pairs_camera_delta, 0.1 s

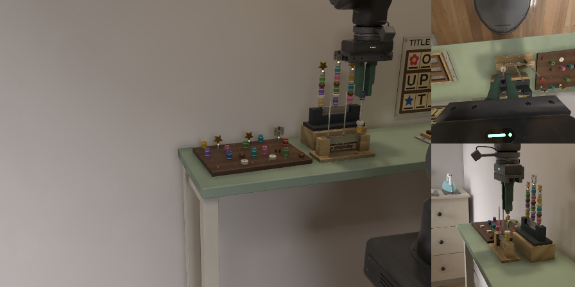R 353 -126 1150, 1 95 32, -96 10 -25, 13. Camera 1262, -1 -95 -33

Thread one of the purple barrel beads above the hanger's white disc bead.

position x=+0 y=+1 z=+1 rotation rx=+0.1 ry=+0.0 rz=+0.0 grip=-4
